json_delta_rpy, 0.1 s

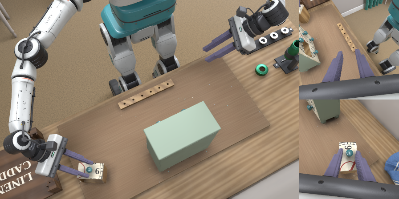R 610 -488 138, 42 52 -75, 77 -63 -1, 35. L 449 74 264, -23 -63 -74, -94 34 0, 35. Base. Camera 887 -368 1147, -38 18 -91, 44 90 -1

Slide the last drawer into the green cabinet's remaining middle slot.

{"right": {"position": {"x": 0.8, "y": 0.7, "z": -1.0}}}
